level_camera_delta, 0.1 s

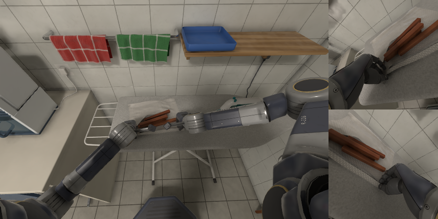R 84 599 377, 0 100 1, -16 -1 99, 0, tips 15 40 125, 21 56 126, 4 50 126, -12 47 122, -27 49 109. L -150 598 329, 0 100 0, 24 0 -97, 6, tips 15 -39 126, 21 -71 125, 4 -49 126, -13 -47 122, -28 -49 109. Base. Camera 1494, 0 77 64, 100 0 0

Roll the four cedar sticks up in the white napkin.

R500503498499500500500t500506500i500500500m500500499r500500500l500500500 L499504500500500500494t501485494i499506499m500505497r500493500l501493500 B500500500
